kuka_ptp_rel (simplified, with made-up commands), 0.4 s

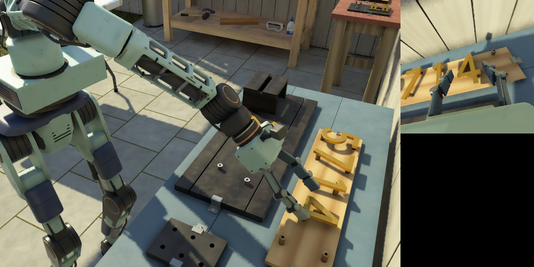R joints 20 70 47 88 42 -29 101, 778 149 54, 75 16 -64, 20 -98 0, 84. Torso joints 426. Base. Camera 940 -419 633, -51 62 -60, 78 63 0

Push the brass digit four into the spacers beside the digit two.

PTP_REL {A1 0.03, A2 1.62, A3 0.09, A4 -0.54, A5 -1.79, A6 -0.43, A7 0.67}
